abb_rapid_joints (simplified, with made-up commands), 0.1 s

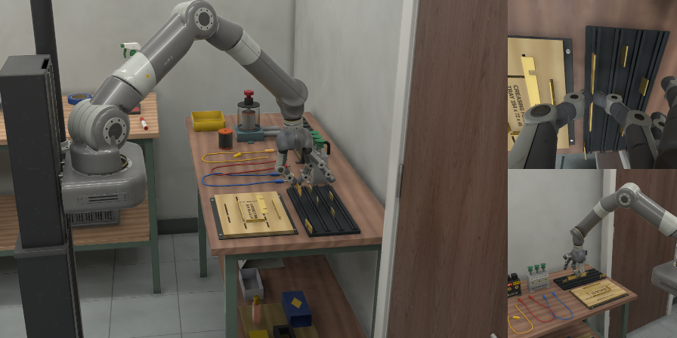R joints -38 50 -17 86 4 48 5, 644 273 73, 8 0 -100, 100 -5 8, 0, tips 0 -11 175, 30 104 171, 0 8 177, -30 106 171. Torso joints 806. Base. Camera 113 -1625 911, 19 91 -38, 98 -20 1
MoveAbsJ [-37.6,50.5,-17.0,86.0,3.6,48.5,5.3], v10, fine, tool0;
g_MoveTo 0.0;
Set_thumb [0.0,-10.6,174.7];
Set_index [30.3,103.9,171.1];
Set_middle [0.0,8.3,177.5];
Set_ring [-30.3,106.3,171.0];
Set_torso [805.6];
Set_base [0.0,0.0,0.0];

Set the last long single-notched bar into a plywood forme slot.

MoveAbsJ [-40.3,44.6,-17.1,98.1,5.7,41.2,7.4], v500, fine, tool0;
Set_thumb [0.0,10.1,163.8];
Set_index [30.3,97.5,174.6];
Set_middle [0.0,-26.0,156.7];
Set_ring [-30.3,100.9,174.1];
Set_base [-0.1,0.0,0.0];
